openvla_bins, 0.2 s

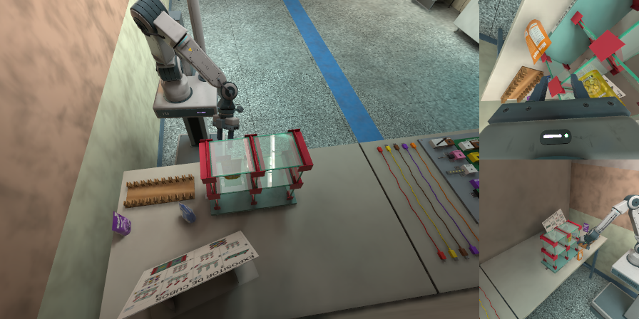R -65 -68 943, -7 92 37, 80 28 -53, 46. Base. Camera 1825, -1 -53 -85

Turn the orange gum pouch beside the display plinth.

124 132 135 158 165 149 107 128 128 128
